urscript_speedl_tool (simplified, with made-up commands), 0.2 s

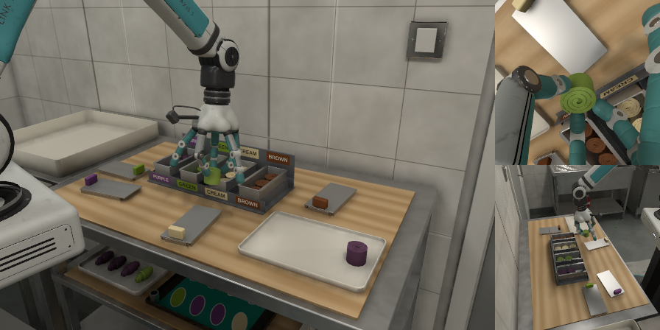R -85 367 860, -9 98 -15, 53 17 83, 32, tips 0 -24 146, 93 -30 143, 15 20 146, -14 19 146, -94 -30 143. Base. Camera 492, -1 39 92, 100 2 0

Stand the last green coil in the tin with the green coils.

speedl(in_tool([0.223, 0.030, -0.005, 0.12, -0.01, 0.00]), a=5)
rq_move(227)
set_thumb([0.000, 0.000, 0.000])
set_index([0.000, 0.000, 0.000])
set_middle([0.000, 0.000, 0.000])
set_ring([0.000, 0.000, 0.000])
set_little([0.000, 0.000, 0.000])
set_base([0.000, 0.000, 0.00])
